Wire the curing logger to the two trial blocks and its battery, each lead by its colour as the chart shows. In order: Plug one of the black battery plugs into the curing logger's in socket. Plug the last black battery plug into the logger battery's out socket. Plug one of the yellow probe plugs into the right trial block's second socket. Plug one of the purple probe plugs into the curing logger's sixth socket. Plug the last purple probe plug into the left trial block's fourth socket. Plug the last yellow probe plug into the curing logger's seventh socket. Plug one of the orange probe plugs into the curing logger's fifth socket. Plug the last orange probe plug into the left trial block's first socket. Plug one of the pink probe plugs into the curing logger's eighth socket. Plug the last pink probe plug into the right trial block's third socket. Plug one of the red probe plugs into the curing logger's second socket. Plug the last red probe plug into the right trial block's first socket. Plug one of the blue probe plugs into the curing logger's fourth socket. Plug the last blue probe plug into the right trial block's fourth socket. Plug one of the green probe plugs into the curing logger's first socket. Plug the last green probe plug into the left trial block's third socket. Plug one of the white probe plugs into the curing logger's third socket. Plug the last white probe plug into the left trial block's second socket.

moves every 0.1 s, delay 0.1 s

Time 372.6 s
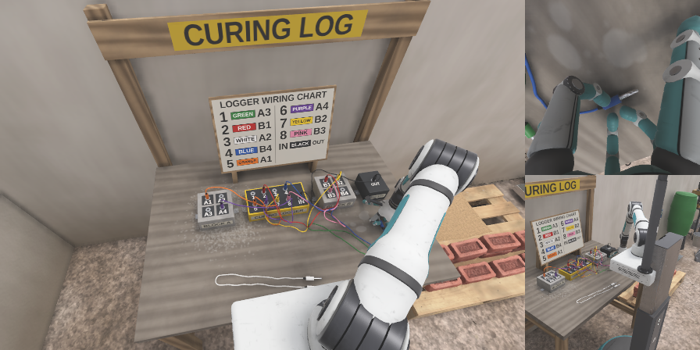C549 R631739385499600500599501514022t500481631i612464630m511515631r489516631l391464633e593595337

R500504499
R500503499t500501500i502499498m499499500r501499500
R499501499t500505500m497496500r503496500
hold
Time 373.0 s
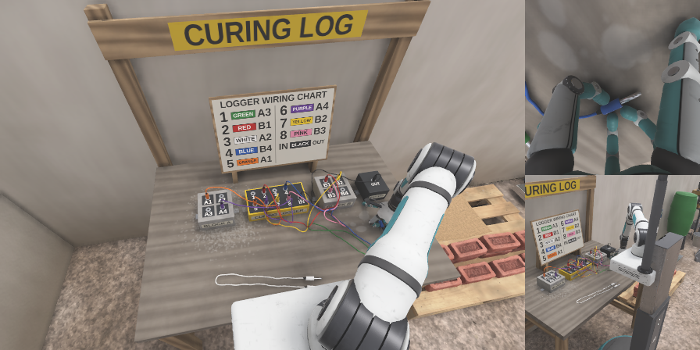C549 R632743385500600500599500514024t500480633i611464631m512516633r488516633l391464632e594598338

Rt500505500m497496500r503496500
Rt500505500m497496500r503496500
Rt500499500m500500499r503496500
Rt500499500r502498500
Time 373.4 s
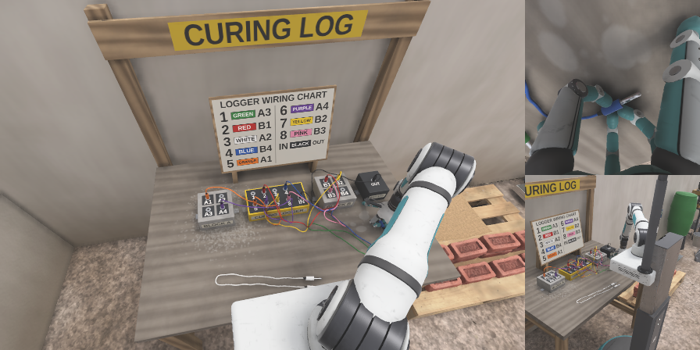C549 R632742385500600500599500514014t500485633i612464630m509513633r491512633l391464632e594598338

Rt500503498m498497498r501498498l497499497
R499500499t500507496i498501502m497495497r502497497l500500499
Rt500509494i494502505m496494496r503496495l503501503
Ri492503507l505502504
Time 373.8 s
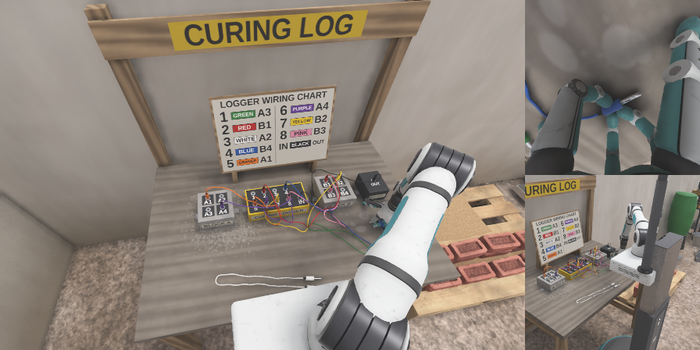C549 R631743385500600500599500514012t500486632i611464631m508512632r493511632l392465634e594598338

Rt500507495r502495496l506502504
Rt500506496i494502505l506502505
Ri493502506l506502505
hold
